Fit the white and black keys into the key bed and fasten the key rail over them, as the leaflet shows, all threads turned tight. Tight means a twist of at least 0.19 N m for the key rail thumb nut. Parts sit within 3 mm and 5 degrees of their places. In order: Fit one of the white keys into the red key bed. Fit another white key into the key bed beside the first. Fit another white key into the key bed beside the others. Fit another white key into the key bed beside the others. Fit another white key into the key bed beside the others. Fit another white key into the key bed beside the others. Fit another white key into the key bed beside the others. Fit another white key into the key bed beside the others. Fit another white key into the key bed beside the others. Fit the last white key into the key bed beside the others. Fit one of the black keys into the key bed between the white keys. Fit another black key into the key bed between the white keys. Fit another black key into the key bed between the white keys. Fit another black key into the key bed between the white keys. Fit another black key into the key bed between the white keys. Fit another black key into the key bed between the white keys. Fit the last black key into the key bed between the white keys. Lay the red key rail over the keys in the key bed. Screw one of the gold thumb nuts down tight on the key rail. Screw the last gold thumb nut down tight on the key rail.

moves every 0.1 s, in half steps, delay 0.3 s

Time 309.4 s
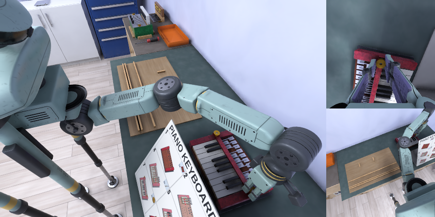C546 R563640296500600499408500462023e501596360

R499500502500608500500
R499500502500610500500
R499500502502608501500
R499500502502610501500
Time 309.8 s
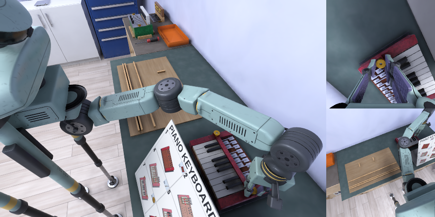C546 R563640296500600500408500539023e501597360

R499500502500610500500
R499500502500610500500
R499500502500610500500
R499500502500608500500
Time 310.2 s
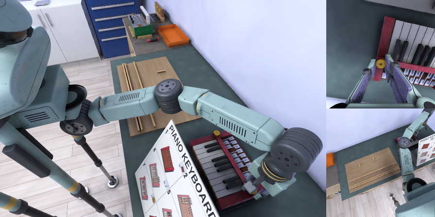C546 R563640296500600500463500593023e502598359

R499500502500610500500
R499500502500588500500
R499500502500544500500
hold
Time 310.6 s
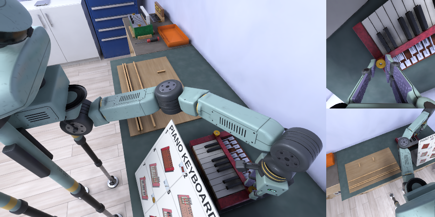C546 R563640296500600500539500592023e502599359

hold
R499500502502500501510
R499500502502500501509
R500500500500498500500
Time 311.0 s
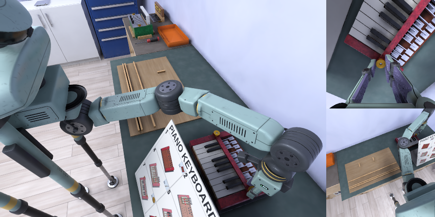C546 R563640296500600499565501576023e502599359

hold
R500500500500492500500
R500500500500456500500
R500500500500416500500
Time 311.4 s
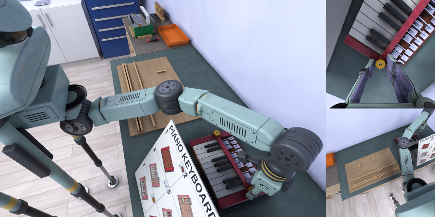C546 R563640296500600500564500577032e502599359

R500500500500396500500
R500500500500392500500
R500500500500392500500
R502500501500390500500
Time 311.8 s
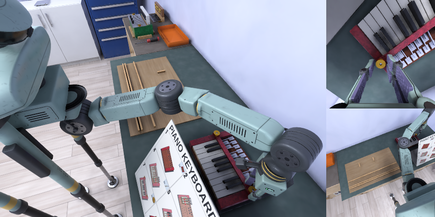C546 R563640296500600500529500596032e502599359

R502500501500390500500
R500500500500390500500
R499500502500390500500
R499500502500390500500
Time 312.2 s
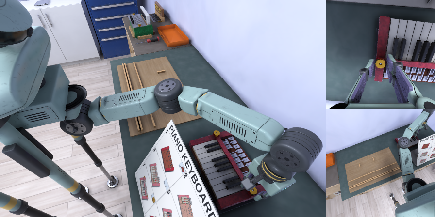C546 R563640296500600500454500589032e502598359

R499500502500388500500e501502502
R500500500500392500500
R500500500500390500500
R500500500500390500500
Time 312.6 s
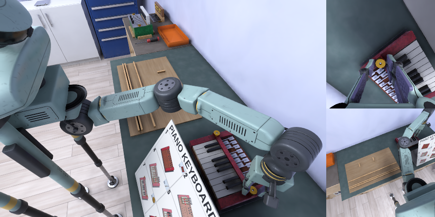C546 R563640296500600500405500530032e501597360

R498500499500390500500
R499500502500392500500
R499500502500392500500
R500500500500392500500
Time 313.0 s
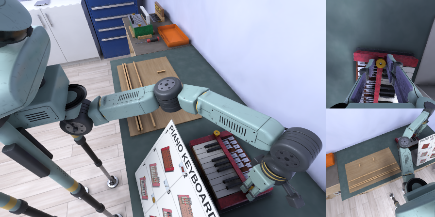C546 R563640296500600500412500453032e501597360

R499500498500390500500
R501498498500390500500
R500498500500390500500
R498500499500390500500
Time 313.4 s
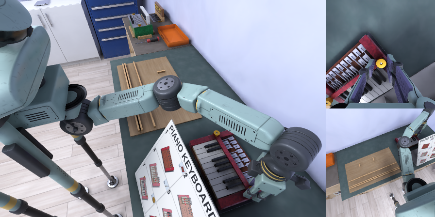C546 R563640296500600500470500405032e501595360

R498502499500392500500
R500500500500390500500
R500498500500390500500
R500500500500390500500
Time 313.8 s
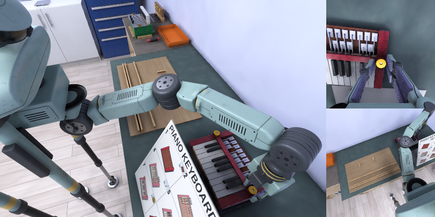C546 R563640296500600500546500411032e500594360

R500500500500392500500
R501500498500392500500
R501500498500392500500
R501500498500396500500
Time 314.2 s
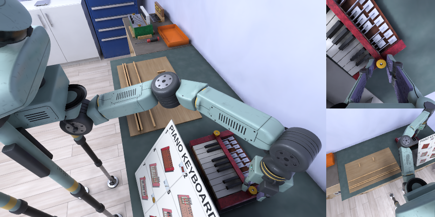C546 R563640296500600500596500471032e500592360

R502500501500434500500
R500500500500476500500
hold
hold
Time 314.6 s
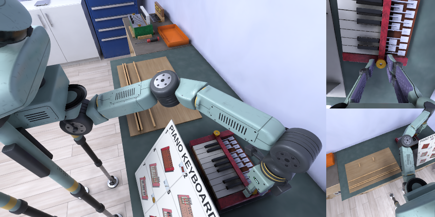C546 R563640296500600500591500542032e499590359

R500500500500500500486
hold
hold
hold
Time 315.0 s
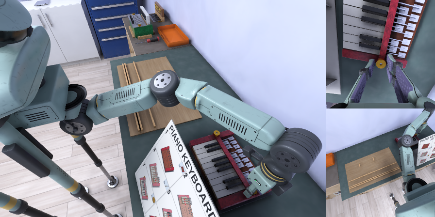C546 R563640296500600500589500546032e499589359

hold
hold
R500500500500508500500
R500500500500544500500
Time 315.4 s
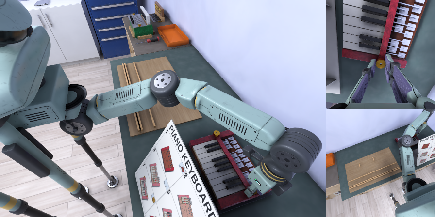C546 R563640296500600500588500547023e499589359

R500500500500584500500
R500500500500604500500
R498500499500610500500
R498500499500608500500
